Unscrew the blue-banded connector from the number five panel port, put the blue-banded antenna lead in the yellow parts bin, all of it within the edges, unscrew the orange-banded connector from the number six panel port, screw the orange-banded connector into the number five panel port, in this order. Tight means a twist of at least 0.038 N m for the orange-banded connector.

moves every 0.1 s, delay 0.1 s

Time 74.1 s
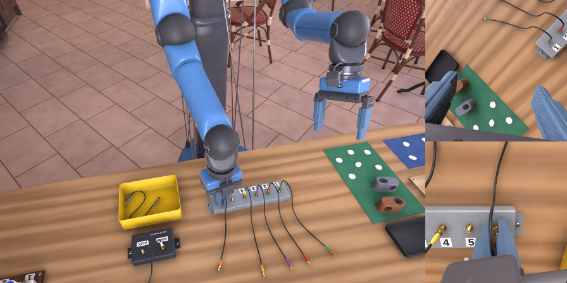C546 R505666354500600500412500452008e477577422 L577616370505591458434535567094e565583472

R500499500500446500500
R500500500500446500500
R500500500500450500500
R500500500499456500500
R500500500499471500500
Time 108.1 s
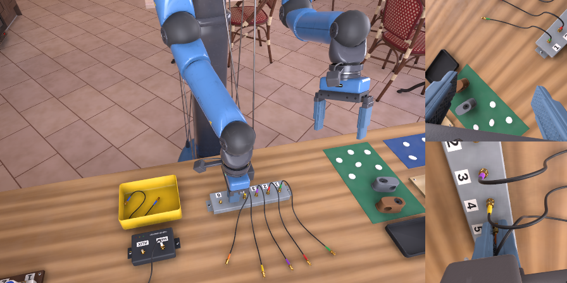C546 R514665356500600500521500402008e480576421 L577616370505590458434535567094e565583472

R498502502
hold
R499501501
R499501501500500500504
R499502501
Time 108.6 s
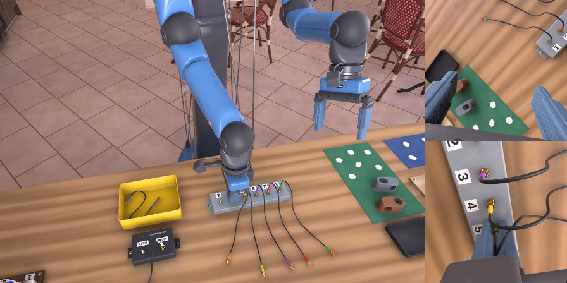C546 R514665356500600500521500402008e480576422 L577616370505591458434535567094e565583472

R500503501
hold
R500503501500500499500
hold
hold
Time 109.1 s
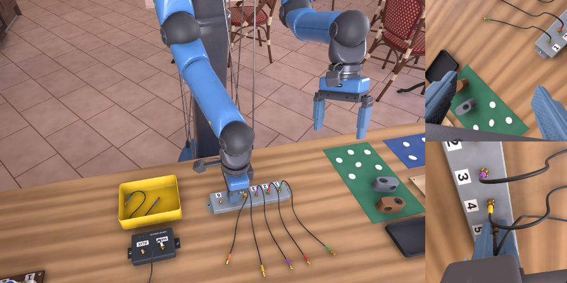C546 R514665356501600499521499402008e480576422 L577616370505590458435535567094e565583472

R499502501
R500502501
hold
hold
hold
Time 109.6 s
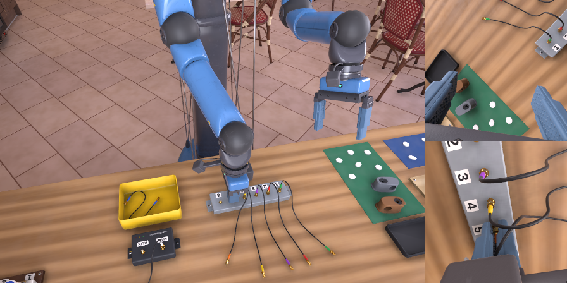C546 R514665356501600499521499402008e480576422 L577616370505591458435535567094e565583472

hold
R501502500
R500502500
R499502500
hold
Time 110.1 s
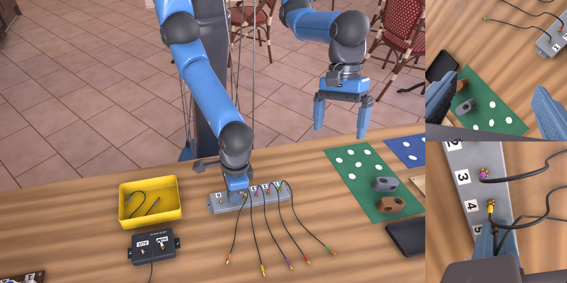C546 R514665356501600500521499402008e480576422 L577616370505590458435535567094e565583472

R499501501
R498502501
R499502502
hold
R499502503
R500502503
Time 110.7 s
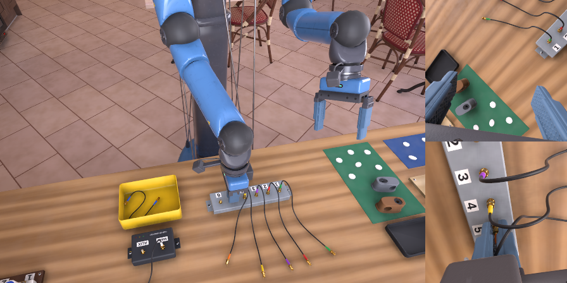C546 R514665356501600499521499402008e480576422 L577616370505591458434535567094e565583472

hold
R501502503
R502502503
R502502502
hold
R502502501
R503502500
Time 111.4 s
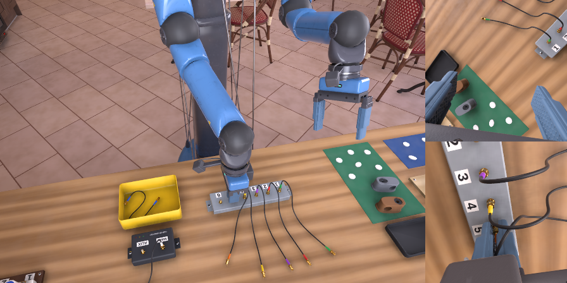C546 R514665356501600499521499402008e480576422 L576616370505591458435535567094e565583472

R502502500
R502501499
R501500500500500500500
hold
R501500500
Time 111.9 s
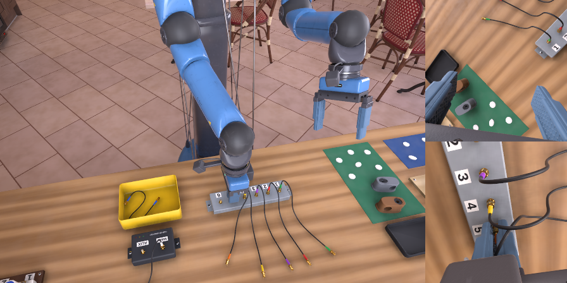C546 R514665356500600500521499402008e480576422 L577616370505591458435535567094e565583472

hold
hold
R501500499500517500500
R501500499500536500500
R501500499500546499500
R501501499500552499500
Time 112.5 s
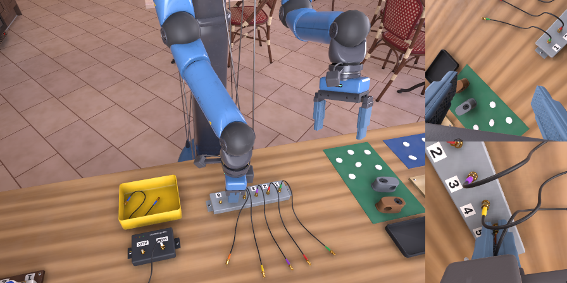C546 R514665356500600500494500400008e480576421 L577616370505590458435535567094e565583472

R501501500500554500500
R501501500500555500500
R501501500500555499500
R501501500500555499500
R501501500500555500500
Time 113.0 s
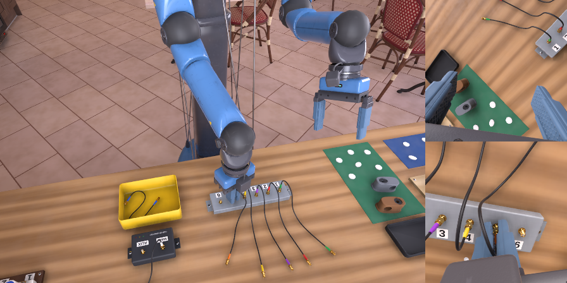C546 R514666356500600500412500453008e480576422 L577616370505591458435535567094e565583472

R501501500500554500500
R501501500500554499500
R501501500500555499500
R501501500500555499500
R501502500500554499500
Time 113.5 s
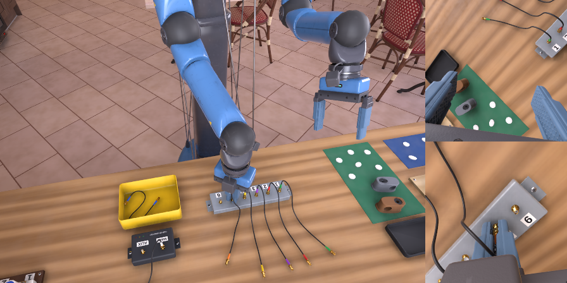C546 R514666356500600500415500553008e480576421 L577616370505591458435535567094e565583472

R501502500500549499500
R501502500500541500500
R501502500500525500500
hold
hold
